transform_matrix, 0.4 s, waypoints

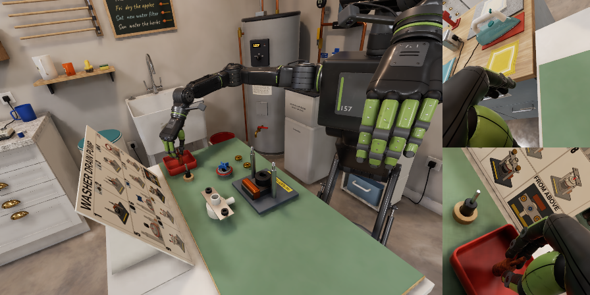R 478 -525 63, 2 1 -100, 99 11 2, 11, tips 16 34 124, 24 62 126, 6 57 126, -10 42 57, -22 41 52. L 526 94 304, 0 0 -100, -100 0 0, 96, tips 15 12 123, 21 -106 124, 4 -106 125, -13 -107 122, -28 -104 102. Base. Camera 911 131 496, -62 -61 -49, -64 76 -12
right matrix: -0.114 0.993 0.016 0.478 0.993 0.114 0.008 -0.525 0.006 0.017 -1.000 0.063; gripper: 0.011; thumb: 0.016 0.034 0.124; index: 0.024 0.062 0.126; middle: 0.006 0.057 0.126; ring: -0.010 0.042 0.057; little: -0.022 0.041 0.052
left matrix: 0.000 -1.000 -0.002 0.526 -1.000 0.000 0.002 0.094 -0.002 0.002 -1.000 0.304; gripper: 0.096; thumb: 0.015 0.012 0.123; index: 0.021 -0.106 0.124; middle: 0.004 -0.106 0.125; ring: -0.013 -0.107 0.122; little: -0.028 -0.104 0.102
base: 0.000 0.000 0.000

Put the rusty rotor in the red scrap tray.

right matrix: -0.114 0.993 0.018 0.477 0.993 0.114 0.008 -0.524 0.006 0.019 -1.000 0.056; gripper: 0.000; thumb: 0.018 0.041 0.122; index: 0.023 0.054 0.124; middle: 0.006 0.057 0.125; ring: -0.010 0.042 0.056
